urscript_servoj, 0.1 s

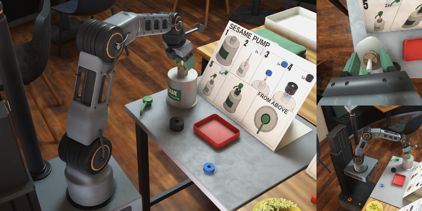R joints -26 14 95 -9 49 -157, 532 200 169, 39 5 -92, 13 -99 0, 52. Torso joints 343. Base. Camera -174 -798 885, 41 69 -60, 86 -52 -1
servoj([-0.4454, 0.2523, 1.6603, -0.1648, 0.8532, -2.7404])
rq_move(114)
set_torso([0.343])
set_base([0.000, 0.000, 0.0000])

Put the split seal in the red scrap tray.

servoj([-0.4461, 0.2512, 1.6609, -0.1652, 0.8537, -2.7398])
rq_move(223)
set_base([0.000, 0.000, -0.0002])
